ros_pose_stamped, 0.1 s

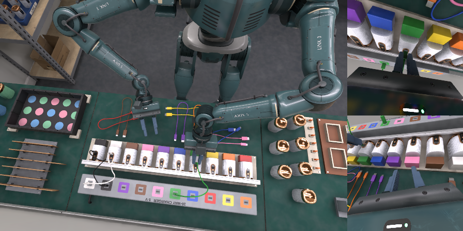R 423 -246 62, 81 25 -54, 29 -96 0, 34. L 524 -50 88, 58 -1 -82, 0 100 -1, 11. Base. Camera 616 -124 825, -34 -4 -94, -10 99 -1
right_pose: {position: {x: 0.4234, y: -0.2459, z: 0.0622}, orientation: {x: -0.867, y: -0.127, z: -0.476, w: 0.072}}
right_gripper: {position: 0.0338}
left_pose: {position: {x: 0.5237, y: -0.0500, z: 0.0876}, orientation: {x: -0.003, y: 0.953, z: -0.006, w: 0.303}}
left_gripper: {position: 0.0107}
base: {forward: 0.0000, left: 0.0000, turn_left: 0.000}

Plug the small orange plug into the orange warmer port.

right_pose: {position: {x: 0.4245, y: -0.2461, z: 0.0611}, orientation: {x: -0.868, y: -0.127, z: -0.475, w: 0.073}}
left_pose: {position: {x: 0.5248, y: -0.0498, z: 0.0697}, orientation: {x: -0.002, y: 0.955, z: -0.006, w: 0.295}}
left_gripper: {position: 0.0000}
base: {forward: 0.0001, left: 0.0000, turn_left: 0.000}
